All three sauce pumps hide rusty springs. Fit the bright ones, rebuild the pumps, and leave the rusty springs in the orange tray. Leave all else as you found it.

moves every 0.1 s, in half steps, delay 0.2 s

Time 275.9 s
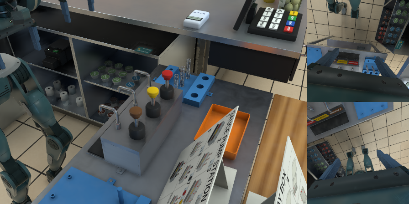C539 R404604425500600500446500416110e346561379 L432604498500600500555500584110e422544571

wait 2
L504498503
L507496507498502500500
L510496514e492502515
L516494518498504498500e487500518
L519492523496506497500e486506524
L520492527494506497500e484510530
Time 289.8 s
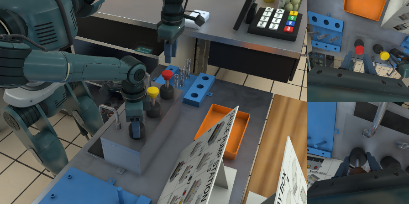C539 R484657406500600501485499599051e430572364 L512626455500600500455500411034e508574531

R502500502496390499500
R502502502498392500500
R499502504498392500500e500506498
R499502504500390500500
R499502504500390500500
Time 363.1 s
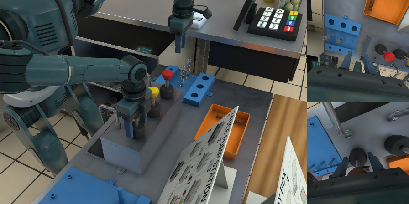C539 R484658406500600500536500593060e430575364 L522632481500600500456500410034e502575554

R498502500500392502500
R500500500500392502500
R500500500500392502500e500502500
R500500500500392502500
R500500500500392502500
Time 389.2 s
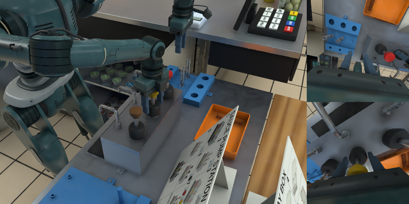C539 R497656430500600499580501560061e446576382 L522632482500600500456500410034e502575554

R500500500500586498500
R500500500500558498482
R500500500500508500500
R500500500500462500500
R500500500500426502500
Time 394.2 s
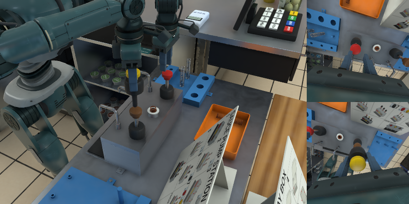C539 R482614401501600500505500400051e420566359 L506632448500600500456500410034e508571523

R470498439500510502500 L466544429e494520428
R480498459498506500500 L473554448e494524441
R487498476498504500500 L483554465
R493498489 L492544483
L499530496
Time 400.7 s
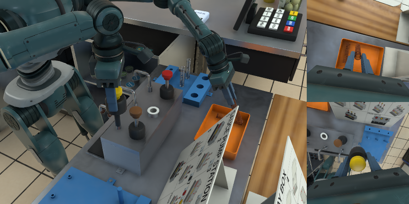C539 R474613385500600499496499400051e409568352 L566662439541588478452500412020e509592514

L489546507
L480532511503500505500
L467530518507500509500
L465538519506500513500e501506504
L469544516506500515500
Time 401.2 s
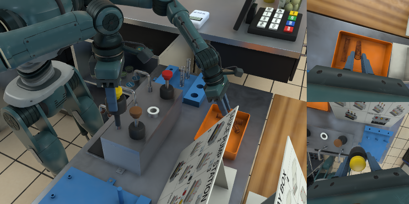C539 R474613385500600499496499400051e409568352 L562674440539590479452500412021e509597514

L476546511506500515500
L482550510508500513497
L489546507507500511500
L494534503505500509500
L498520502503500505510
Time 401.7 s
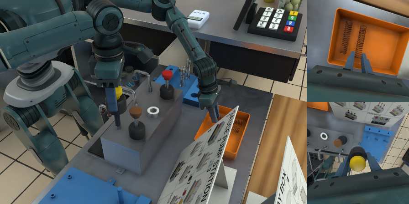C539 R474613385500600499495499400051e409568352 L555686444527595485453500412020e508602513

hold
hold
hold
L500500498
hold
hold
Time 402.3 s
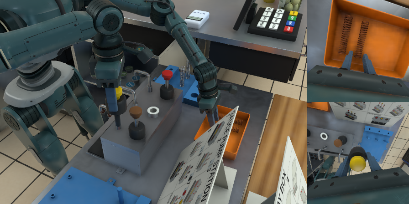C539 R474613385500600499496499400051e409568352 L555690444524596487452500412030e507606510

hold
L500482500
L500464500500500502504
L500458502
L497458508
L487456533503500505500e508462542
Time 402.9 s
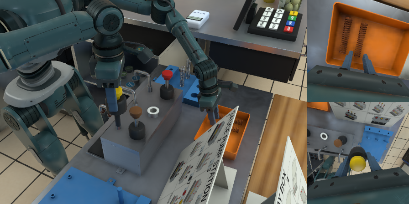C539 R474613385500600499496499400051e409568352 L555686444524596487453500412034e508604511

L474456559505498509500e509454562
L464460582505498511500
L461464593507498511500
L460470599507498511500
L458474601506500513500
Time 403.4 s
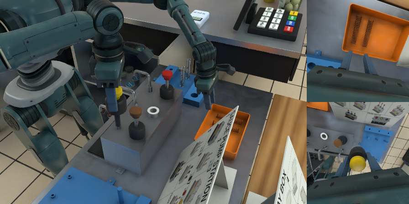C539 R474613385500600499496499400051e408568352 L549673459518598490453500411034e509592531

L456476601506500513500
L456476601505498511500e471480589
L458476601507498511500e466480586
L458476599506498513500e460488583
L461480591505500511500e457494577
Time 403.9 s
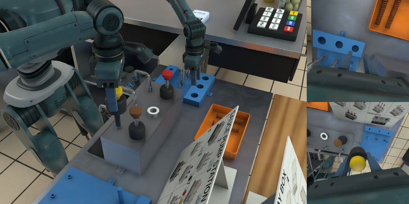C539 R474613385500600499496499400051e409568352 L537666486508600496455500411034e503586556

L465484580505500509500e461498561
L474488557505498509500
L485492534
L494498517502500502500
hold
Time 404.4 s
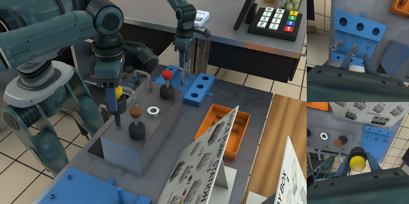C539 R474613385500600499496499400051e408568352 L528661507500600499456500410034e493586572

hold
hold
hold
L502508500
L504518501
L504532503
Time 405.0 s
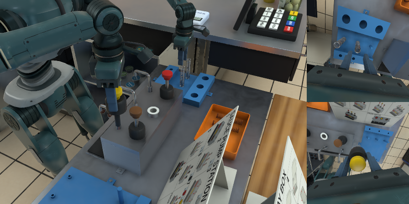C539 R474613385500600499496499400051e409568352 L528661508500600500456500410034e493586572

L504538503
L502530500
L500518500
L500508500
hold
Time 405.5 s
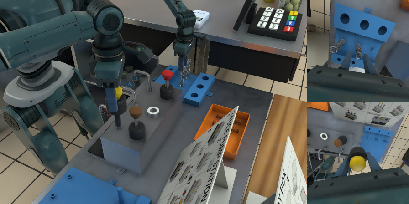C539 R474613385500600499496499400051e408568352 L528669508500600500456500410034e494588570

hold
L500500500500500500497
hold
L500500500500500500497
L500500500500500500497
L500500500500500500497
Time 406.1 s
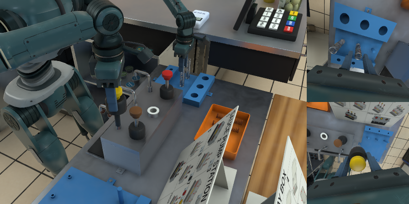C539 R474613385500600499496499400051e408568352 L529670508500600500456500410030e494588570

L500500500500500500497
L500500500500500500497
L500500500500500500497
L500500500500500500497
L500500500500500500497
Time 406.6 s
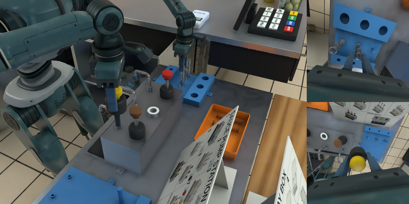C539 R474613385500600499496499400051e408568352 L529670508500600500456500410022e494588570

L500500500500500500497
hold
L500500500500500500497
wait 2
L500484500
L500466500
L500446500
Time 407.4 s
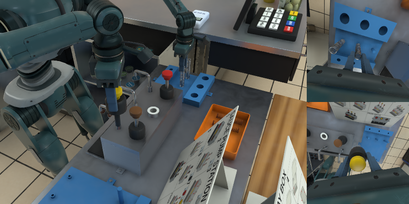C539 R474613385500600499496499400051e408568352 L528669508499600500456500410020e494588570

L498430500
L497416495e493472505
L495404489
L491400479
L488404470
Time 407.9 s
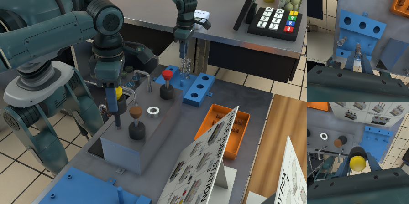C539 R474613385500600499495499400051e408568352 L528651508500600500456500410020e492584573

L485408460
L481414449500500502500
L475426434e523458455
L470438423e524456445
L468450415e525460437
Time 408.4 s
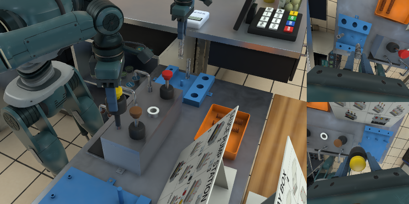C539 R474613385500600499496499400051e409568352 L524625497500600500456500410020e495576568

R500500500 L466464412498502500500e524466431
L464472408e521466424
L463476406
L463478404
L463480406500500502500
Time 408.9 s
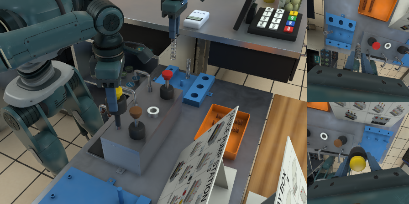C539 R474613385500600499496499400051e409568352 L514613470500600500456500410020e502563545

L463484406e505478410
L463494406e498480411
L463510406e496492411
L464530410e496506415
L472554425
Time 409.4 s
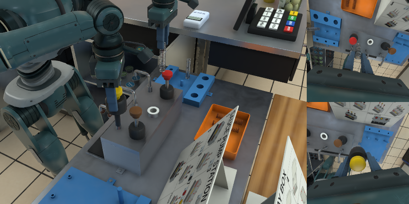C539 R474613385500600499496499400051e409568352 L503611444500600500456500410020e503559519

L478574444
L487580466
L495574481e505530478
L497556494
L498534500
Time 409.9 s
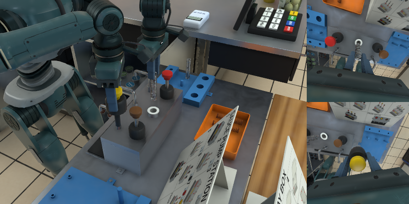C539 R475613385500600499496499400051e409568352 L498630430500600500455500410020e504567505

L500516500
hold
hold
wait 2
L500502502
L502506502
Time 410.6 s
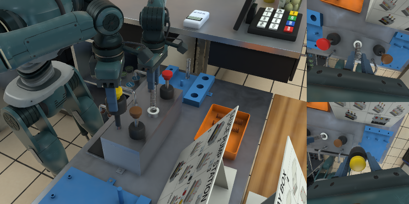C539 R474613385500600499496499400051e409568352 L498634430500600500455500411020e504569504

L502510502
L500510500
L500510500
L500510500
L500510500
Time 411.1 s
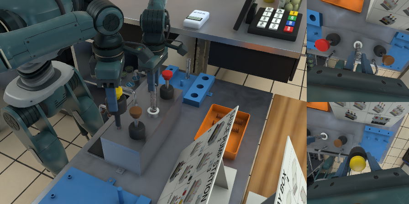C539 R474613385500600499496499400051e409568352 L498637430500600500455500411020e505570505

L500510500
hold
L500502500
hold
hold
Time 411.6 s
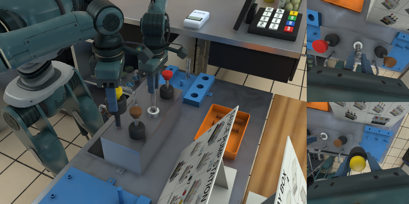C539 R474613385500600499496499400051e409568352 L498639430500600500455500411020e505571504

L500514500
L500530500
L500548500e503518494
L500558500e502520488
L500560500500498500500e503530490
L500556500e503530492
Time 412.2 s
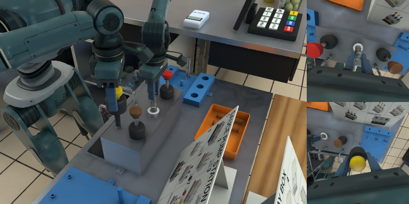C539 R475613385500600499496499400051e409568352 L498647430499600500455500411020e505574504

L500544500
L500528500500500498514
L500514500
hold
L500500500
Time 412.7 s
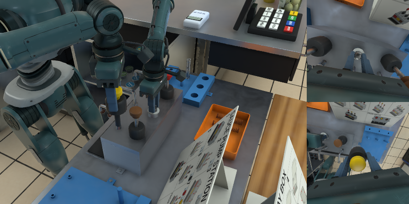C539 R474613385500600499496499400051e409568352 L498659430500600500456500410026e506580501

hold
hold
L500482500
R502498502 L500460502
R506498515500498500500 L505432509
R514500530500494500500 L511410522e500452532
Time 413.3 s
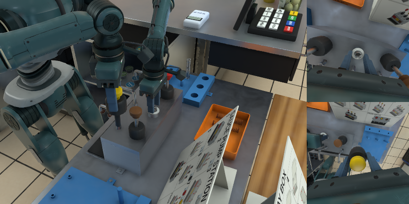C539 R475613385500600499496499400051e409568352 L498656430500600500456500410034e506580502

R528500556500488500500 L520412543e501450553
R540498578500482500500 L531424565e504462573
R546498591500478500500 L539446582500502502500e504476587
R549500598500478498500 L544464593e503490595
R549508598500476498500 L547482597e499498595
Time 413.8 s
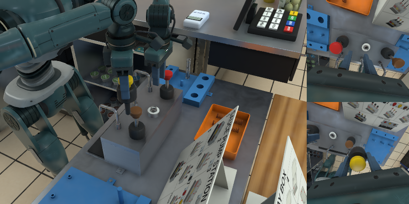C539 R482613399500600499507499400051e418566358 L503635441500600500456500410034e506569514

R545518595500474500500 L547492597e493504592
R541540584500472500500 L547498597e487508591
R537558570500472500500 L549502600
R524568546500476500500 L549502600
R513570526500480498500 L547502599
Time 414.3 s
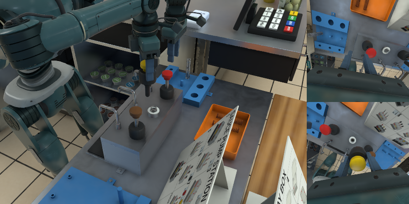C539 R495621426500600499533499406051e440569376 L518631471499600499455499411034e504570545

R507558511500486498500 L545500597e472514573
R502544502500492500500 L545500597502498498500e468510566
R500544500500496500500 L544500591e470514558
R500550500 L537502580e476514543
R500550498 L526502556
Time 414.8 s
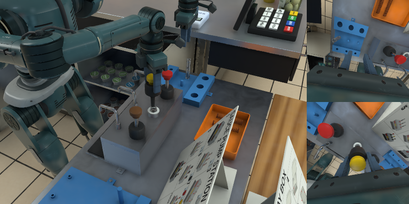C539 R497637430500600499544499410051e444577378 L530631498500600500456500410034e496575565

R498552498 L515500534
R498552498 L508500515
R500550498
R502542500 L500500500
R500532500
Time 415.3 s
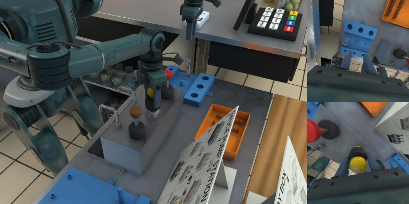C539 R497652430500600499544499410051e445584378 L535631506500600500456500410034e494576569

R498518500
hold
hold
hold
hold
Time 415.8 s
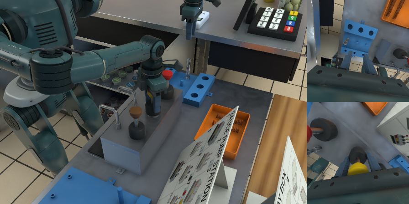C539 R497655430500600500544500410051e445586378 L535631506500600500456500410034e494576569

L502500498
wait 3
R500510498500546500500e503494505
R500510498500592498500
R500510498500608498500
R500510498500610498500 L502502498
R500510498500612498500
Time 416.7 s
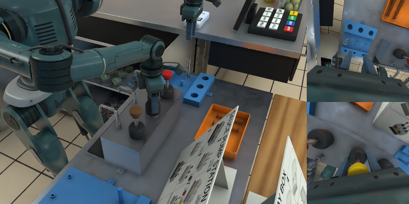C539 R497655430501600500502500400051e445585378 L535631506500600500456500410034e494576569

R500510498500612498500
R501510496500610498500
R501510496502610498500e500498500
R501510496502612498500e500496500
R501510496500610498500e500498500
